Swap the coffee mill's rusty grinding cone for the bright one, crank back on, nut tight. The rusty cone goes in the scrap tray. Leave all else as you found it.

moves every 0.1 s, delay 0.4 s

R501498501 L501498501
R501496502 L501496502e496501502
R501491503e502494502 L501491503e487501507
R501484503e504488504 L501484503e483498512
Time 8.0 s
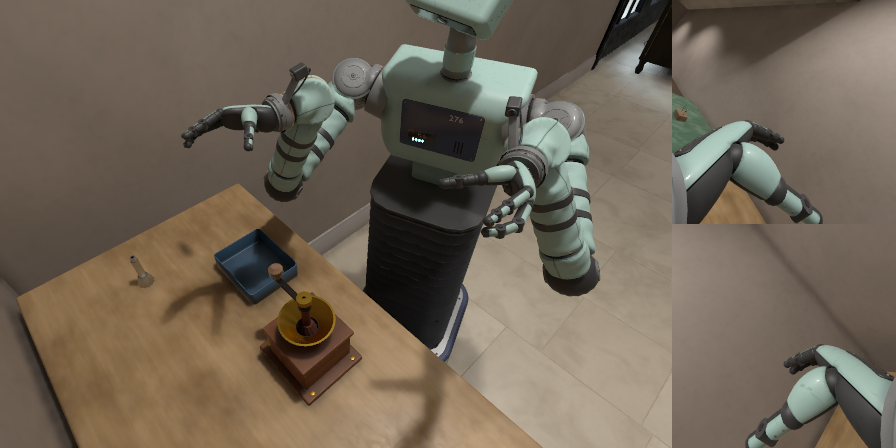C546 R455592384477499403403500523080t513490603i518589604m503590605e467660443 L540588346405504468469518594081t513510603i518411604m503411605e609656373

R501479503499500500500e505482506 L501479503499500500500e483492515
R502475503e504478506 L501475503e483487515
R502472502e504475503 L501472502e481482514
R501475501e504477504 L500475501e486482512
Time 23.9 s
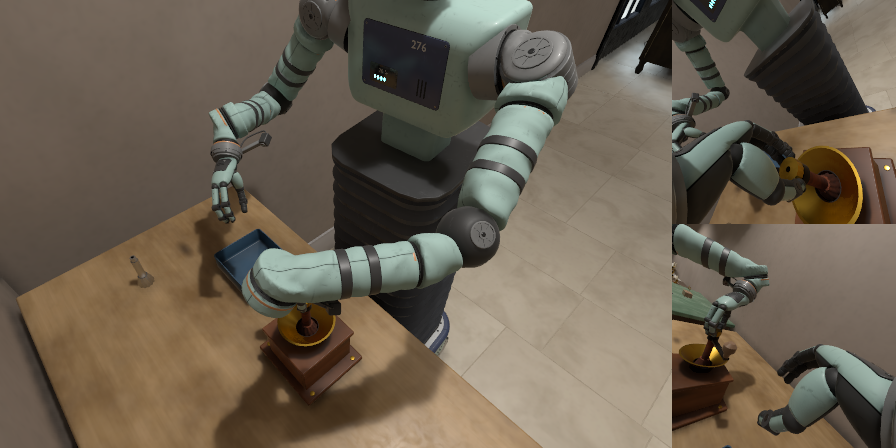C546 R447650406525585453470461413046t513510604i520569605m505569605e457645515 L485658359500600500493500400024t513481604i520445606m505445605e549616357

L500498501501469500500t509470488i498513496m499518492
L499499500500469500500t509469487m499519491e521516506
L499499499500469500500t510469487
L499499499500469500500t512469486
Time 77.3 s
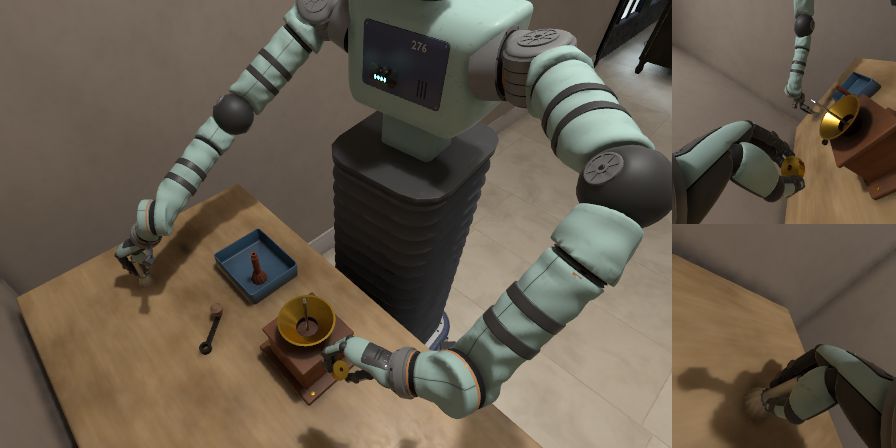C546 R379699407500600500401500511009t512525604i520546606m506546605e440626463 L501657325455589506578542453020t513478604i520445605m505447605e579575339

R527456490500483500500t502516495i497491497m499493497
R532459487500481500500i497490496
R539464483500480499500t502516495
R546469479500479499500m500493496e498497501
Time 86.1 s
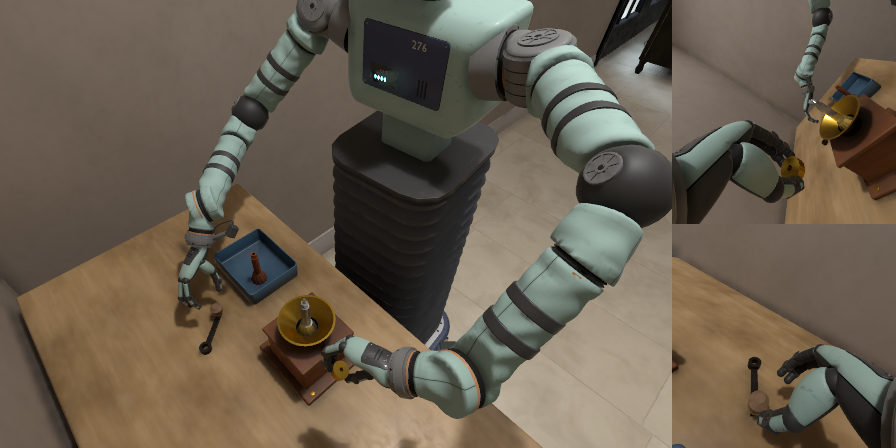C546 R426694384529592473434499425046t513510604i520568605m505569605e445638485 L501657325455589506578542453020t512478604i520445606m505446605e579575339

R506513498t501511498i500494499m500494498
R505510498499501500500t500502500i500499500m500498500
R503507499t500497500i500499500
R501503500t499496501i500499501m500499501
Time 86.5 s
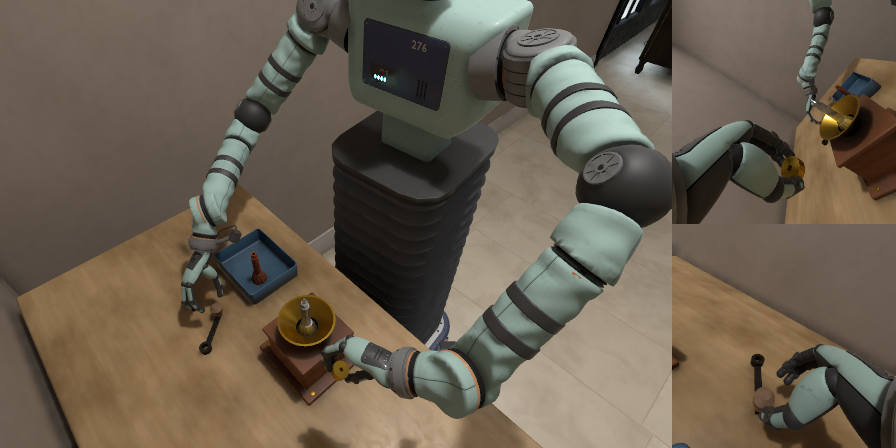C546 R428698384529591472433498425039t513514604i520566605m505567605e446640484 L501657325455589506578542453020t513478604i520445606m505446605e579575339

R501501500i500496500m500496500
Rt500499500m500495500 Lt501484495i498510497m500506498
Ri500495500m500495500 Lt501483495
Ri500496500m500495500 Li498511497
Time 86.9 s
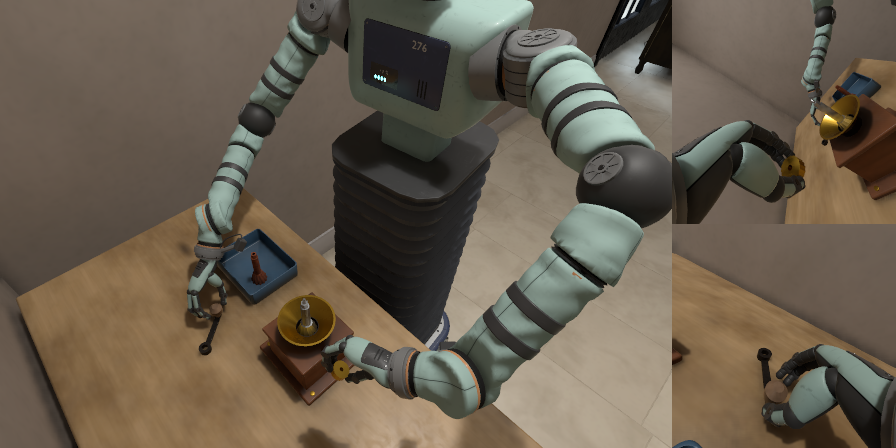C546 R429702382529591471433498426035t513517604i520564605m505564605e449641481 L501657325455589506578542453020t513478604i520445606m505446605e579575339

Ri500496500m500495500
Ri500495500m500495500
Ri500495500m500495500
Ri500495500m500495500
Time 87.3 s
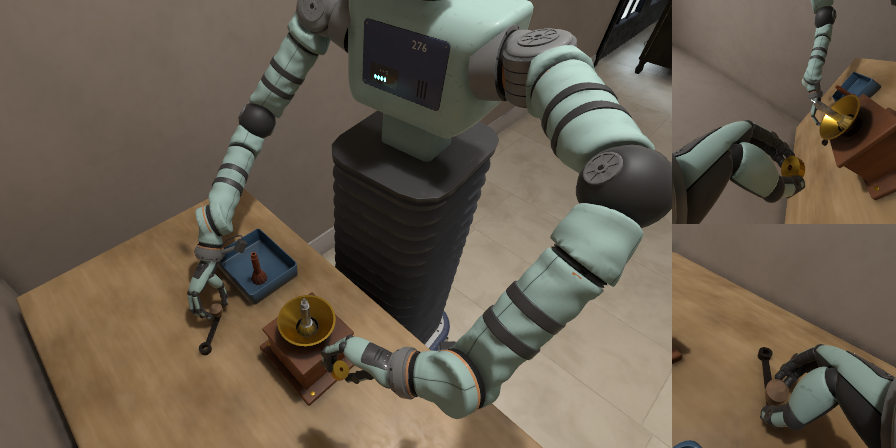C546 R430703382529591471433498426031t513515604i520559605m505559605e449641481 L501657325455589506578542453020t513478604i519445606m505446605e579575339

Ri500495500m500495500
Ri500495500m500495500
Rt500503500i500499500m500499500
Rt501511499i499497499m500498499
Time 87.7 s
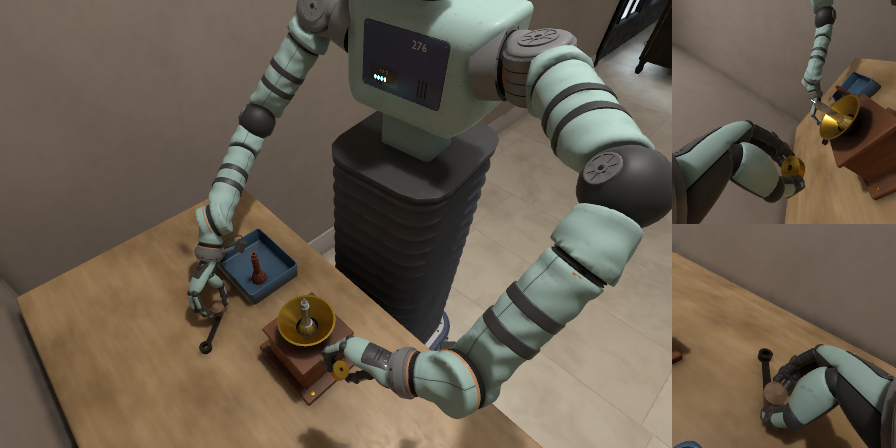C546 R430703382529591471433498426026t513515604i520554605m505553605e449641481 L501657325455589506578542453020t513478604i519445606m505446605e579575339

Rt501520496i499495497m500495496
R500498501t502523494i498491496m500492495
R500496501m500491495
R500493501t501521495i498488497m499489496
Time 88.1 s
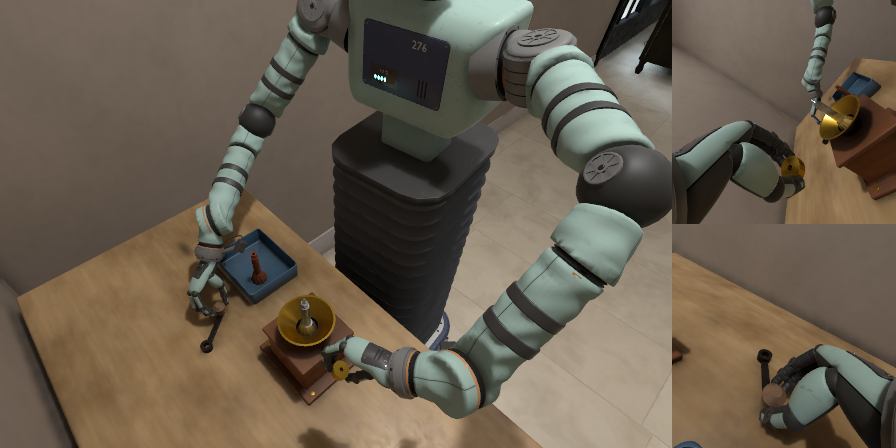C546 R430703382529591471433498426024t513514604i520551606m505550606e449641481 L501657325455589506578542453020t513478604i519445606m505446605e579575339

R501487502i498488496
R501480502
R499470501500498500500
R498460500500495500500
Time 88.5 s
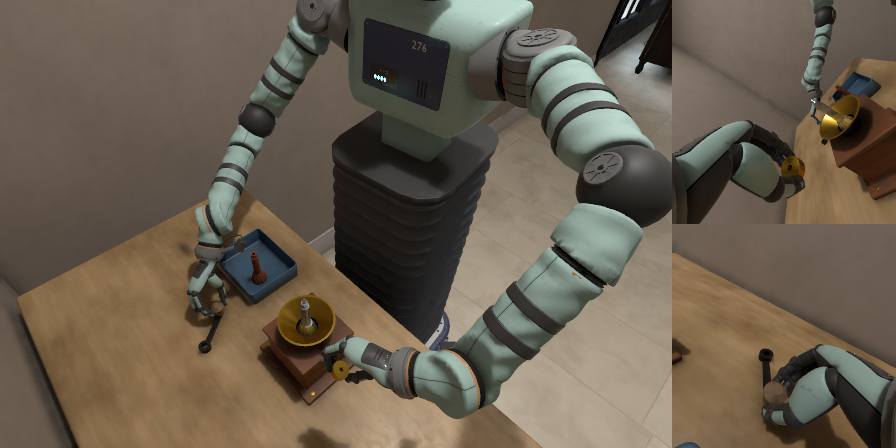C546 R429702382529591471433498426021t513518604i520552605m506551605e449641481 L501657325455589506578542453020t513478604i519445606m505446605e579575339

R496452499500489500500
R493448497500482500500
R490445495500477500500
R489442494500473500500
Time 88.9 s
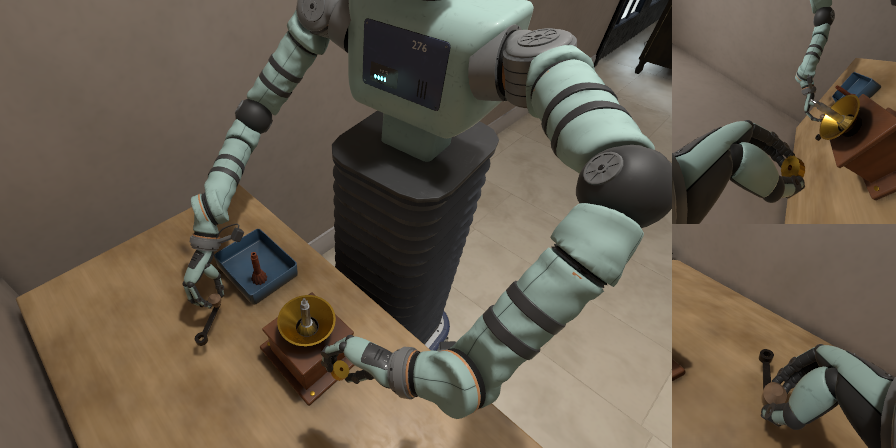C546 R429692382530591472434498425021t513517605i519551605m505550605e447640484 L501657325455589506578542453020t513478604i519445606m505446605e579575339

R489441494500472500500
R491442494500473499500
R499449495500476499500
R510459495499481500500
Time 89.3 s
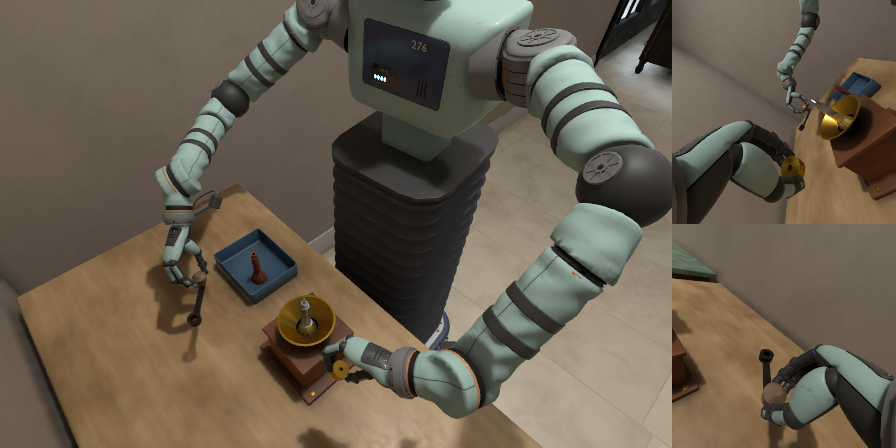C546 R426670381536592482458498409021t513517605i519551605m505550605e435628483 L501657325455589506578542453020t513478604i519445606m505446605e579575339

R526475496500488500500
R540489498
R547496499
R550499500
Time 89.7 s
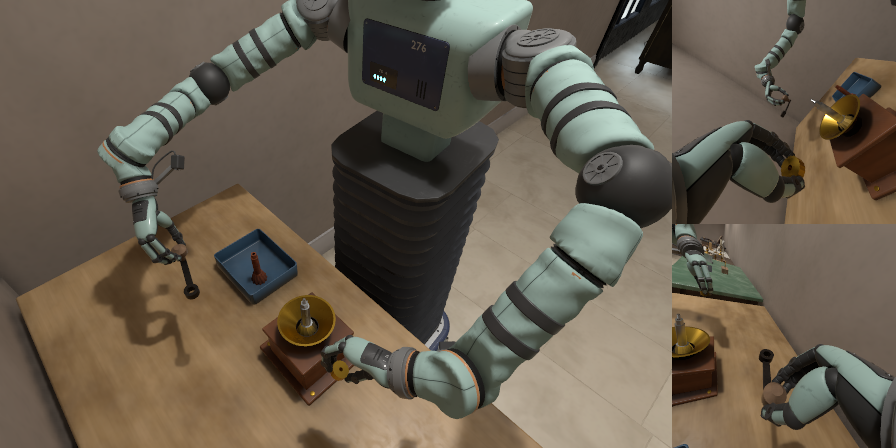C546 R424647378540591496495498400021t513517605i519551605m505550605e427613474 L501657325455589506578542453020t513478604i519445606m505446605e579575339

R550499499
R548499499
R543501499
R538504499
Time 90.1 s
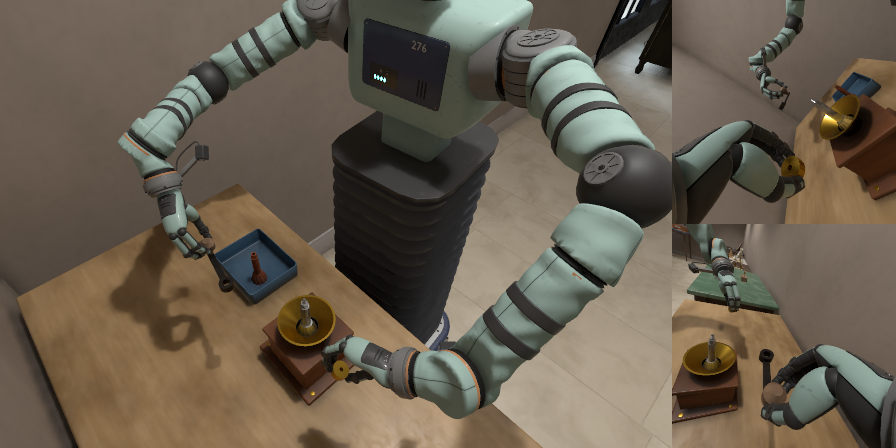C546 R442643377540592499502499400021t513517605i519551605m505550605e427612473 L501657325455589506578542453020t513478604i519445606m505446605e579575339

R530505500
R523506501
R515505501499499500500
R509503501
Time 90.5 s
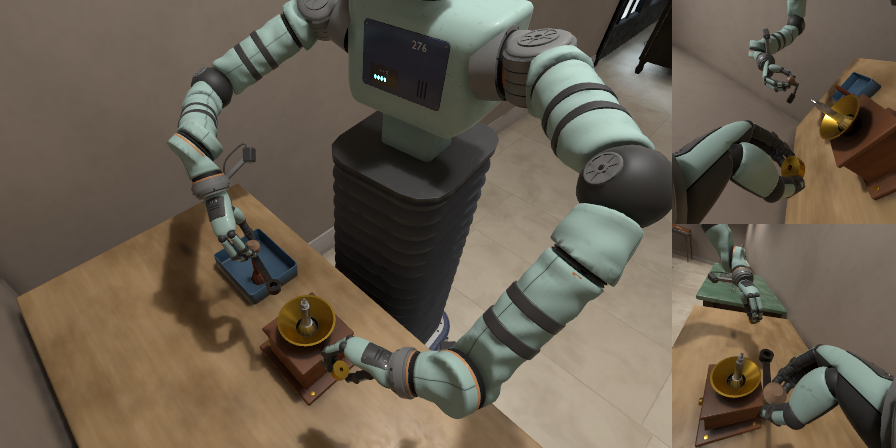C546 R462644376540592499502499400021t513517605i519551605m505550605e429615472 L501657325455589506578542453020t513478604i519445606m505446605e579575339

R505501501
hold
Rt500522494m500491496
R499498502
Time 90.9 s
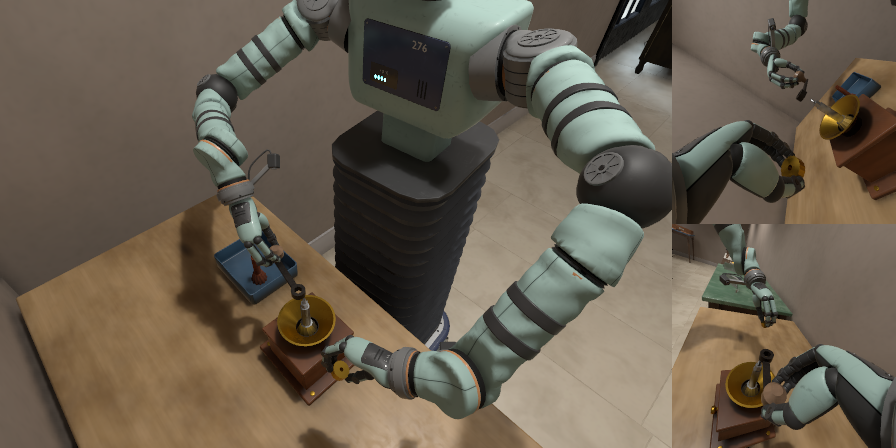C546 R471647375540592499502498400021t513517605i519551605m505550605e431618469 L501657325455589506578542453020t513478604i519445606m505446605e579575339

hold
R500500501499499499500
R499502501498498499500 Lt500483495i499511496
R499504500497497498500
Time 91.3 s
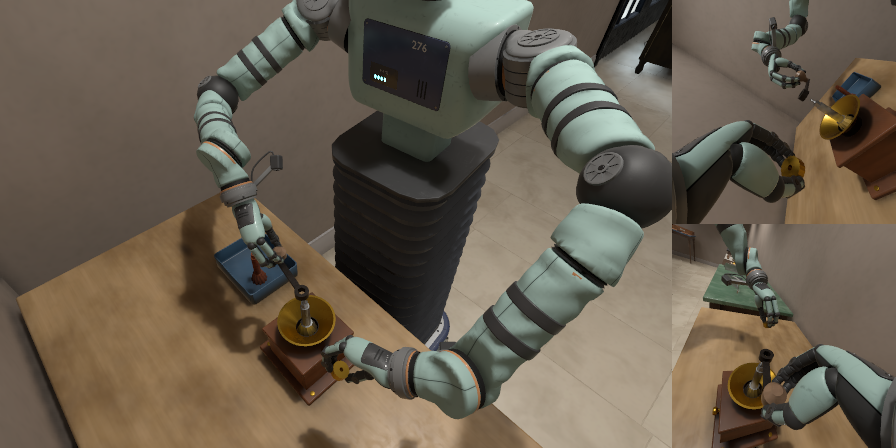C546 R472648375540592499503498400021t512517604i519551605m505550605e432618469 L501657325455589506578542453020t513478604i519445606m505446605e579575339

R499505500497496498500
R498506500497496498500
R499507500497497498500
R499508501497499498500
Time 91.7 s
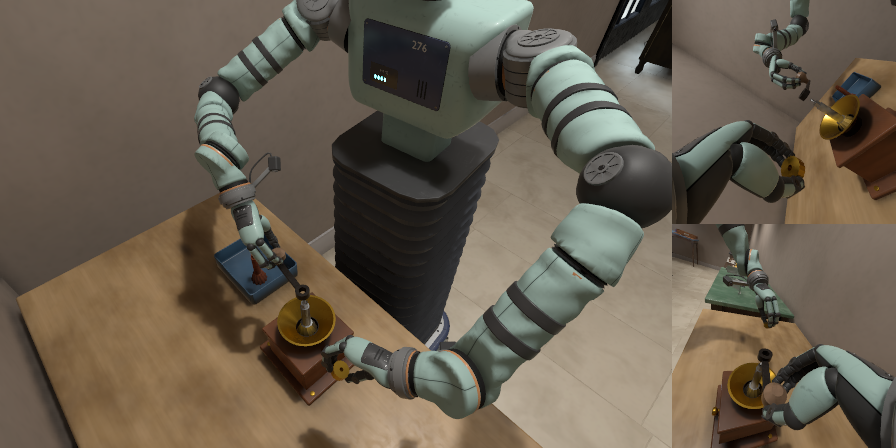C546 R471649375541591498505496400021t512517604i519551605m505550605e432619470 L501657325455589506578542453020t512478604i520445606m505446605e579575339

R500507502
R500506503499500499500 Lt503484496
R499504502
R499502501
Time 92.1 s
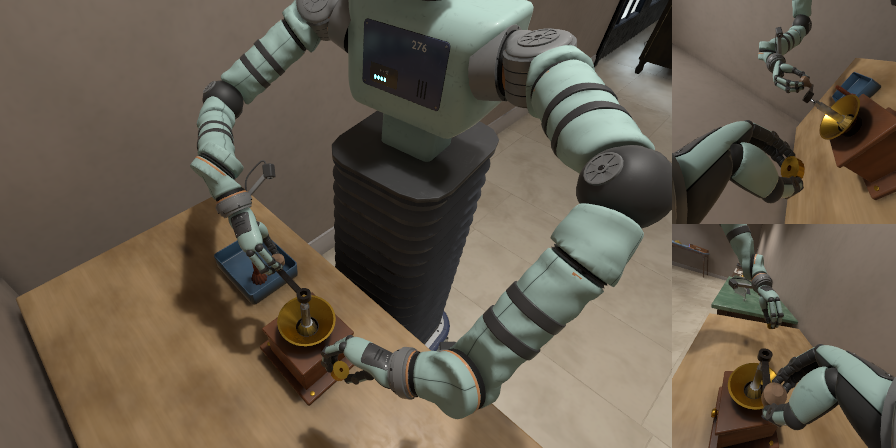C546 R471652374544590497510491401021t512517604i519551605m505550605e434622471 L501657325455589506578542453020t511478604i520445605m505446605e579575339

R500501501
R501501502499500500500
R501501502498500499500 Lt503482495
R501500501
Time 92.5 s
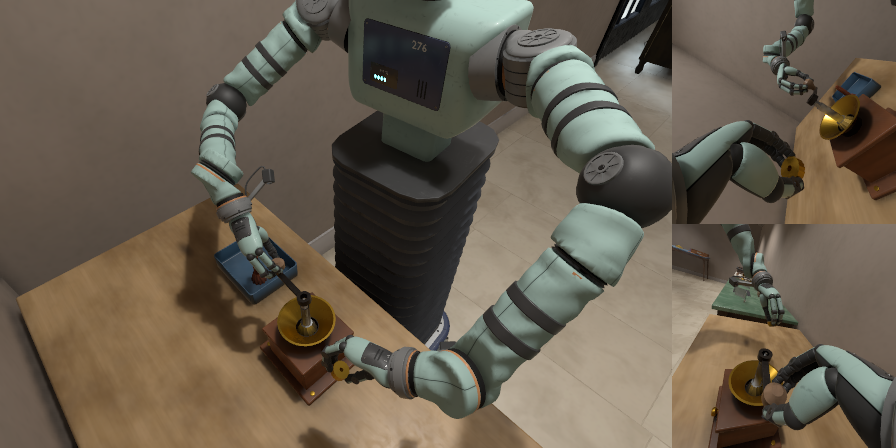C546 R470655375546589495509490401021t511517604i519551605m505550605e435624472 L501657325455589506578542453020t512478604i520446605m505446605e579575339

R501499501499500499500 Lm500507497
Lt503481494i498511496
R501498501500500501500t502522494i499490497
hold
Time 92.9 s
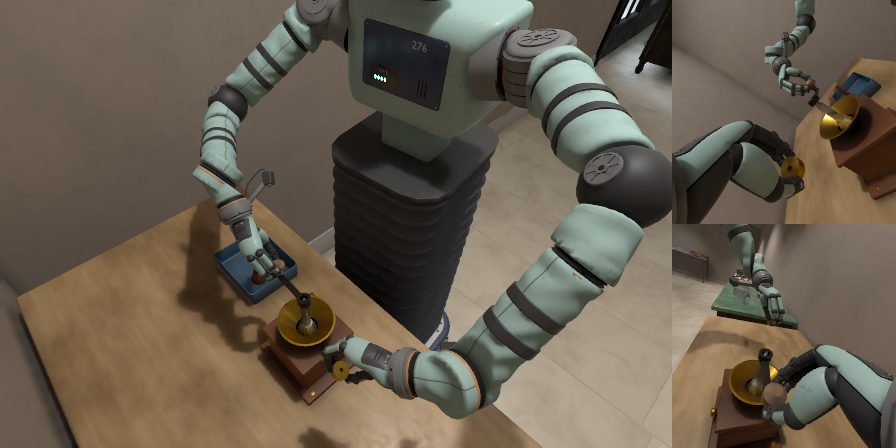C546 R470656375546588494509488401020t512517604i519551605m505550605e436625473 L501657325455589506578542453020t512478604i520446605m505446605e579575339

R500498500501499501500
R500497500502499501500
R501497501502500501500
Re502502498
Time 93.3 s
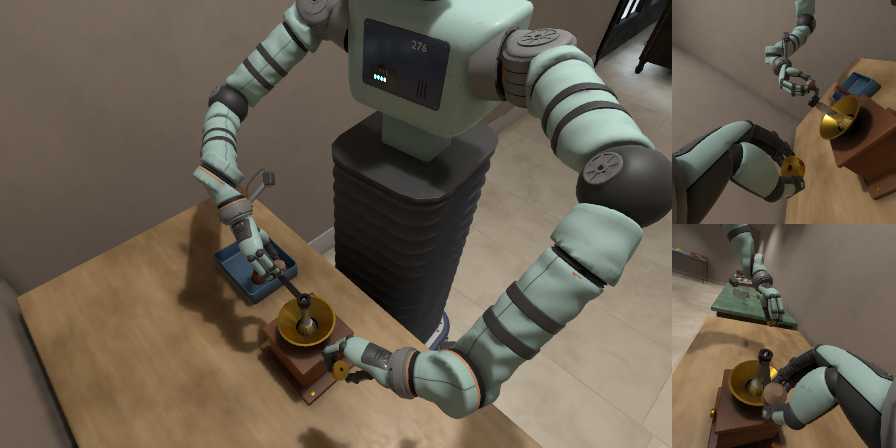C546 R471656375546589494509488401021t512517604i520551605m505550605e436626473 L501657325455589506578542453020t513478604i520445605m505446605e579575339

R501499501
R501500501500500501500
hold
R500498502500500500500
